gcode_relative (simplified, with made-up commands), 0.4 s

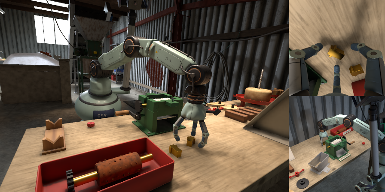R 620 191 27, 0 0 -100, 51 -86 0, 82, tips 0 -50 147, 42 25 147, -43 25 146. Base. Camera 996 -246 314, -85 48 -22, 49 87 5

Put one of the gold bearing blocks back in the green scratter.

G91 G1 X0.0 Y0.1 Z-6.4 A0.0 B0.0 C0.0 S82.9
